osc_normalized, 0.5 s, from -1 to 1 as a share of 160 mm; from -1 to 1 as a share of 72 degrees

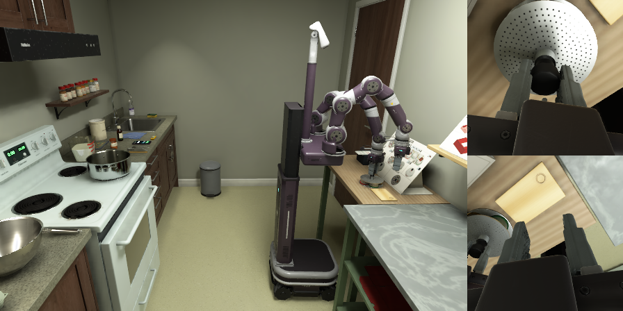R 379 -268 202, 1 0 -100, -41 -91 -1, 40. L 359 -66 81, 0 1 -100, -84 -55 -1, 30. Base. Camera -459 -1726 808, -2 94 -35, 100 2 0

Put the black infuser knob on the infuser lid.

[0.001, 0.002, 0.000, 0.000, 0.000, 0.000, 0.16, 0.001, 0.006, -0.001, -0.001, 0.004, -0.791, 0.53, 0.000, 0.000, 0.000]
